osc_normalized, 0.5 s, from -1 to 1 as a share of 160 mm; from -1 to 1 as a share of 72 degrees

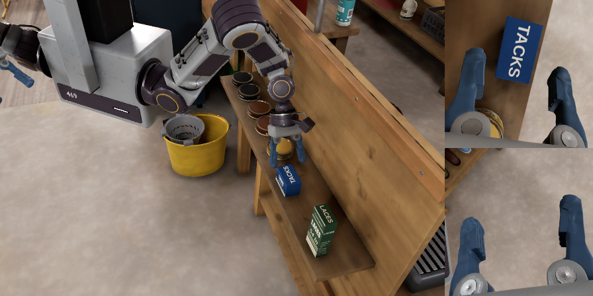R 244 -66 269, 7 69 -72, 99 1 11, 72. L 5 501 78, 39 32 -87, 63 -77 0, 60. Base. Camera 676 635 738, -66 -31 -68, -42 91 0

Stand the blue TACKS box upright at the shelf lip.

[0.000, 0.000, 0.000, 0.000, 0.000, 0.000, -1.00, 0.138, 0.101, -0.288, 0.001, 0.000, 0.007, -0.49, 0.000, 0.000, 0.000]
